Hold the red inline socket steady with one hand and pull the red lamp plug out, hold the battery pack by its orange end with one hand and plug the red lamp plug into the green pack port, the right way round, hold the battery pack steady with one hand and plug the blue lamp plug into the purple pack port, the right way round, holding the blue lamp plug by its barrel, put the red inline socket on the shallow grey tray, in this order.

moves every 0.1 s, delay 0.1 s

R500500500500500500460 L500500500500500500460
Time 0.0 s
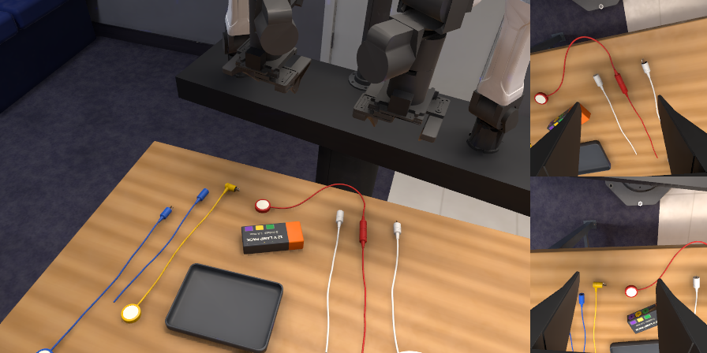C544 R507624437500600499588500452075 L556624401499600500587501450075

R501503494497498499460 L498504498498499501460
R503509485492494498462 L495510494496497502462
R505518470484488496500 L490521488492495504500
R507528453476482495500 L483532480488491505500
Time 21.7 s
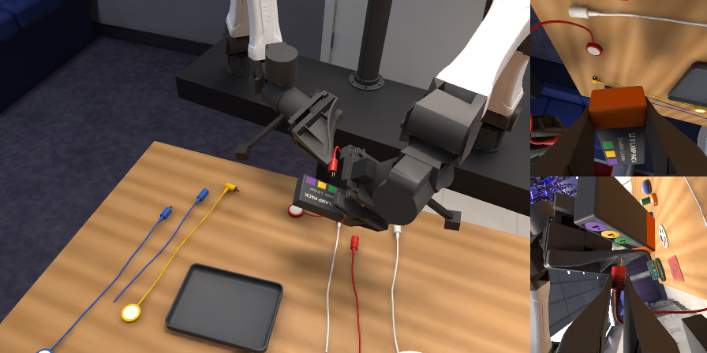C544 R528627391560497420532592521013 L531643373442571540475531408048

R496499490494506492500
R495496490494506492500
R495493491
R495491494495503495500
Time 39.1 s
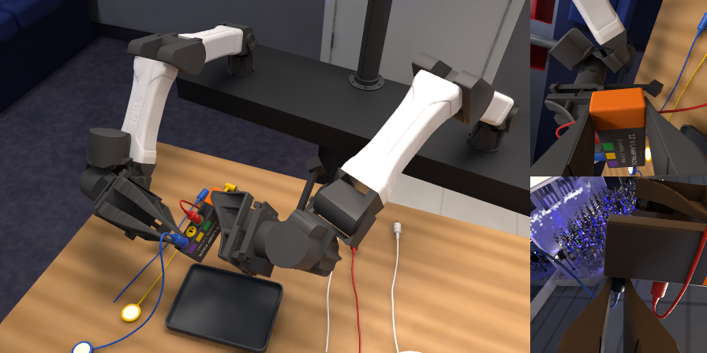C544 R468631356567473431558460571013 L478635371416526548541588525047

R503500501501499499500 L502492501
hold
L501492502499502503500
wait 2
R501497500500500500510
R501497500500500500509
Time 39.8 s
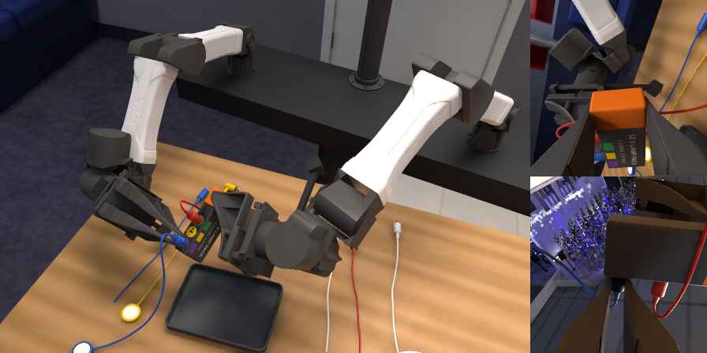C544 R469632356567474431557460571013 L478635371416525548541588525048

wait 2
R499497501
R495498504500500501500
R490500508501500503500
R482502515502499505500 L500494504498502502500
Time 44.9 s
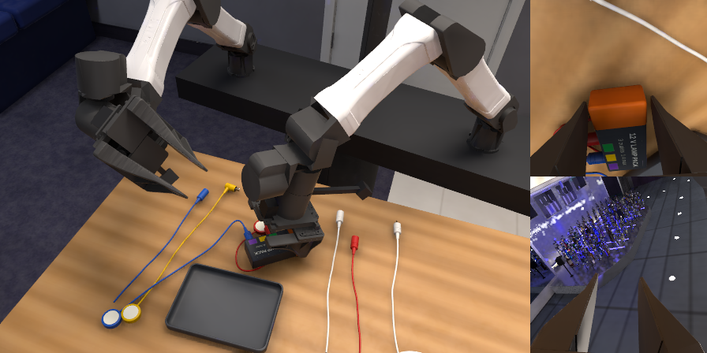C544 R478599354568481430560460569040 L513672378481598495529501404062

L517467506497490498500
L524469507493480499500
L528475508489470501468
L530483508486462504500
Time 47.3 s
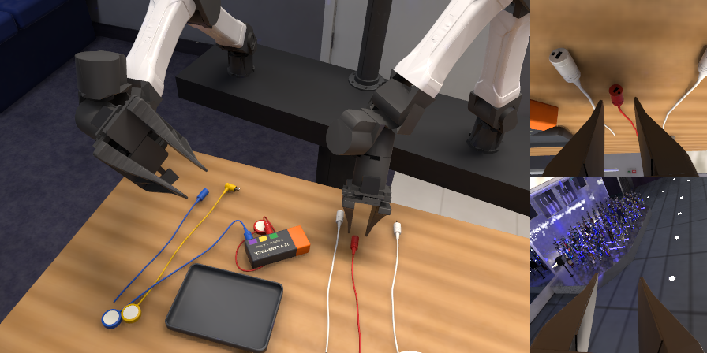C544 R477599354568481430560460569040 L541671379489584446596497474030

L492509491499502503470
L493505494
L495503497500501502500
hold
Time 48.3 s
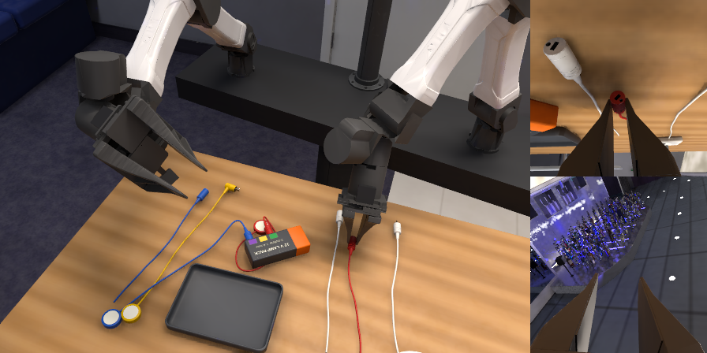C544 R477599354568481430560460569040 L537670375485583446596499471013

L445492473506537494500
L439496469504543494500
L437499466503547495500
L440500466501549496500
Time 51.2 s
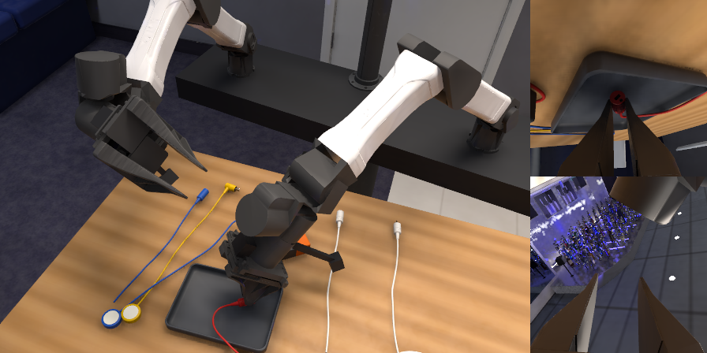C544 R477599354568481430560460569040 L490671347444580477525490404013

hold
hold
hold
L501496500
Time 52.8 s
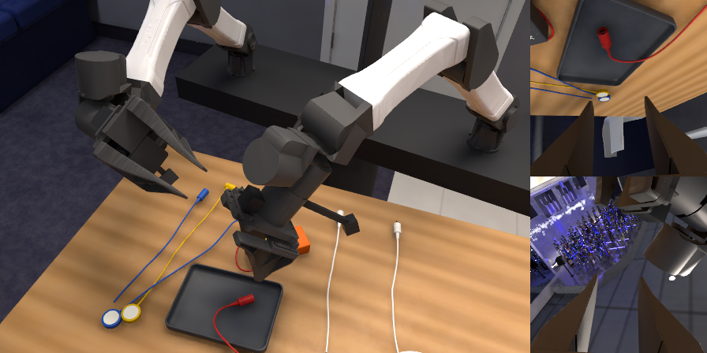C544 R477599354568481430560460569040 L493648348444580477524490404050

hold
hold
hold
hold
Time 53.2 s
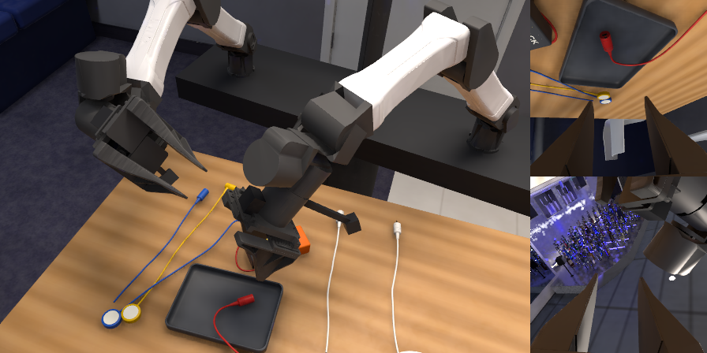C544 R477599354568481430560460569040 L494648348445580478524490403050

hold
hold
hold
hold
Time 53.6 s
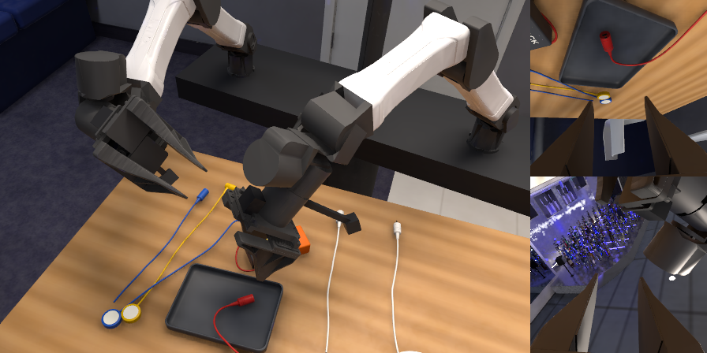C544 R477599354568481430560460569040 L494648348445580478524490403050

done
